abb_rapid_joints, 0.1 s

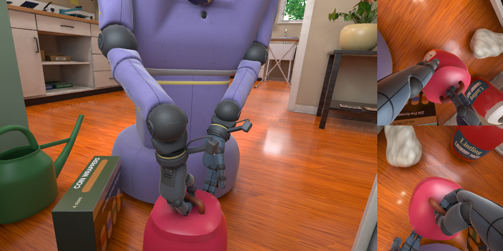R joints 40 1 -19 56 18 -72 65, 508 -113 228, -47 61 -64, 39 -51 -77, 0, tips 19 41 99, 26 52 104, 7 52 104. L joints 24 -3 -44 63 6 -20 164, 474 -73 257, 60 -78 -18, 11 -14 98, 26, tips 51 -88 63, 26 -130 84, 7 -130 84. Torso joints 11. Camera 925 -277 537, -90 32 -30, 32 95 4
T_ROB_R: MoveAbsJ [40.3,1.1,-19.4,55.9,18.2,-72.3,64.7], vmax, fine, tool0;
T_ROB_R: g_MoveTo 0.0;
T_ROB_R: Set_thumb [18.6,41.3,99.4];
T_ROB_R: Set_index [26.3,52.0,103.5];
T_ROB_R: Set_middle [7.2,52.1,103.5];
T_ROB_L: MoveAbsJ [24.0,-3.0,-43.9,63.3,6.3,-20.4,164.1], vmax, fine, tool0;
T_ROB_L: g_MoveTo 25.8;
T_ROB_L: Set_thumb [51.2,-88.2,63.4];
T_ROB_L: Set_index [26.3,-129.6,84.4];
T_ROB_L: Set_middle [7.2,-129.6,84.4];
Set_torso [11.0];

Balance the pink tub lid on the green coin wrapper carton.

T_ROB_R: MoveAbsJ [41.0,1.3,-18.2,54.8,21.1,-73.2,62.4], vmax, fine, tool0;
T_ROB_R: Set_thumb [20.6,58.3,90.4];
T_ROB_R: Set_index [26.3,31.0,93.5];
T_ROB_R: Set_middle [7.2,41.1,100.5];
T_ROB_L: MoveAbsJ [24.1,-3.0,-44.0,63.0,6.5,-20.1,164.1], vmax, fine, tool0;
T_ROB_L: Set_thumb [51.6,-87.7,63.7];
T_ROB_L: Set_index [26.3,-129.0,84.1];
T_ROB_L: Set_middle [7.2,-129.6,84.5];
